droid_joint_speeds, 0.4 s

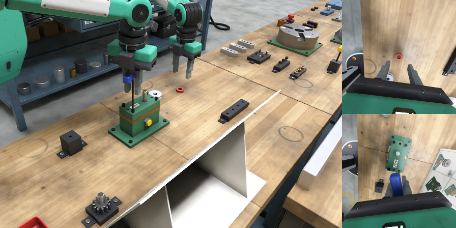R joints 124 -3 -120 72 -47 76 139, 607 96 172, 0 0 -100, 98 18 0, 17. L joints 117 59 -120 93 103 -83 -74, 604 418 82, 0 0 -100, 97 -24 0, 50. Torso joints 534. Camera 985 -468 580, -34 74 -58, 88 46 7

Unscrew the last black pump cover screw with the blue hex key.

[0.03, -0.03, -0.09, 0.01, 0.07, -0.06, 0.47, 1.00, 0.00, 0.00, 0.00, 0.00, 0.00, 0.00, 0.00, 0.55, 0.000]
